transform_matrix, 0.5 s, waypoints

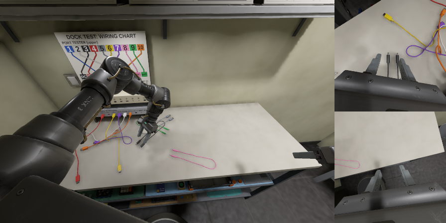R 473 -399 244, 41 14 -90, 34 -94 1, 50. L 469 278 71, -47 28 -84, 51 86 0, 50. Base. Camera 130 25 656, 70 21 -69, 29 -96 0
right matrix: 0.847 0.341 0.409 0.473 0.310 -0.940 0.141 -0.399 0.432 0.007 -0.902 0.244; gripper: 0.050
left matrix: -0.718 0.515 -0.469 0.469 0.431 0.857 0.282 0.278 0.547 0.000 -0.837 0.071; gripper: 0.050
base: 0.000 0.000 0.000

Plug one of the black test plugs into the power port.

right matrix: 0.846 0.341 0.409 0.473 0.310 -0.940 0.142 -0.400 0.433 0.007 -0.902 0.244
left matrix: -0.728 0.496 -0.474 0.468 0.415 0.868 0.271 0.277 0.546 0.001 -0.838 0.057
